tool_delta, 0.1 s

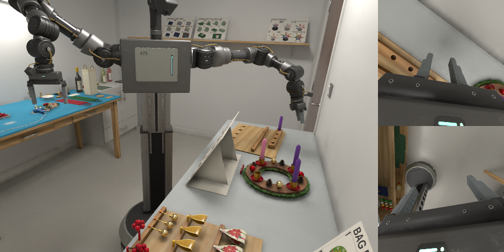R -572 270 974, 0 100 0, -99 0 -16, 110. L 682 442 1350, 33 94 -1, -3 0 -100, 37. Base. Camera 645, 1 35 94, 100 -3 0

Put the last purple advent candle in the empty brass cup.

R500500500 L499441499502503496500 B500500500
